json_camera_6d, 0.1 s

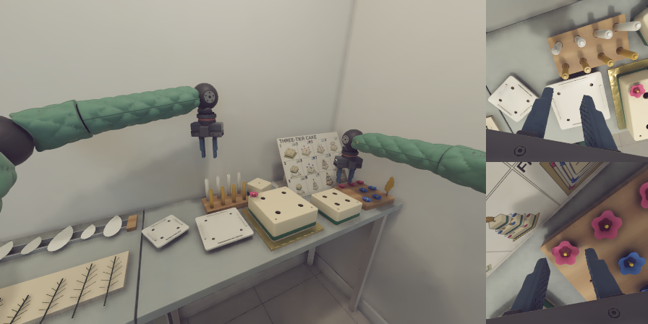R 500 90 893, 0 94 35, 100 2 -6, 44. L -129 -29 692, 0 94 35, 100 3 -8, 34. Base. Head 4 20. Camera 467, 0 -94 -35
{"right": {"position": [0.500, 0.090, 0.893], "rotation": [0.065, -0.347, 0.936, 0.998, 0.024, -0.061], "gripper": 0.044}, "left": {"position": [-0.129, -0.029, 0.692], "rotation": [0.085, -0.351, 0.932, 0.996, 0.030, -0.080], "gripper": 0.034}, "base": [0.000, 0.000, 0.000], "head": [0.076, 0.346]}

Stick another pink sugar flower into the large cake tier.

{"right": {"position": [0.498, 0.090, 0.894], "rotation": [0.065, -0.347, 0.936, 0.998, 0.024, -0.060], "gripper": 0.044}, "left": {"position": [-0.129, -0.029, 0.692], "rotation": [0.085, -0.352, 0.932, 0.996, 0.030, -0.080], "gripper": 0.034}, "base": [0.000, 0.000, 0.000], "head": [0.076, 0.347]}
